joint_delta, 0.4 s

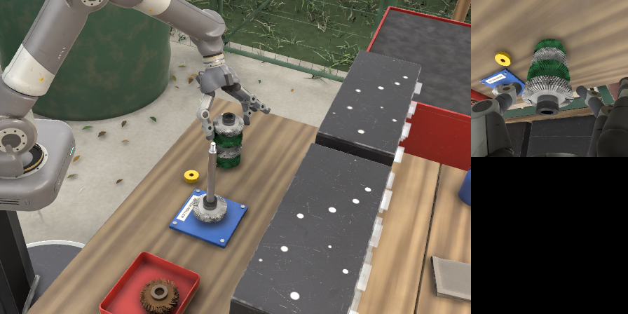R joints -25 28 13 98 -59 71 1, 589 221 131, 28 -36 -89, 79 61 0, 108, tips 0 -67 176, 30 125 157, 0 64 178, -30 122 159. Torso joints 625. Camera 562 -985 1012, 4 77 -64, 100 1 7

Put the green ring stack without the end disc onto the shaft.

R497518497512496469533501t500500499i500500500m500500500r500504496
